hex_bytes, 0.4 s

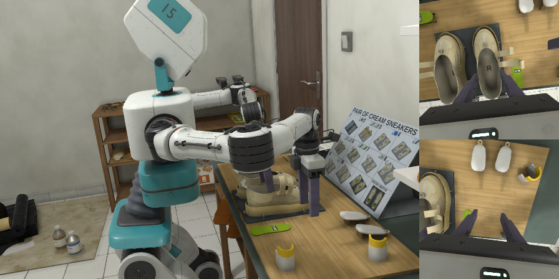R 236 506 925, 0 100 0, 11 0 -99, 68. L 145 513 1124, 14 99 3, 14 1 -99, 65. Base. Camera 635, -3 29 96, 99 10 0

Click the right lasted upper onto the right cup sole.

80080080080080080077C98480283B7F7650803A97800800800
